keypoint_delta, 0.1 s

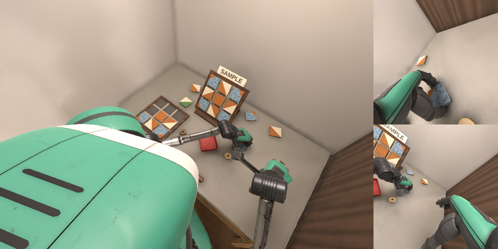R 253 627 183, 1 100 0, 75 0 66, 96, tips 15 -12 123, 21 106 124, 4 106 125, -13 107 122, -28 104 102. L 271 873 420, 4 100 0, -97 3 -25, 54, tips 15 -14 125, 24 -82 126, 6 -82 125, -10 -40 63, -21 -39 57. Base. Camera 890, -1 85 53, 100 1 0

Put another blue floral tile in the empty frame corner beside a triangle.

L500500500515500504486501496t501477496i499513498m500512498r500500497l501499498 B500500500
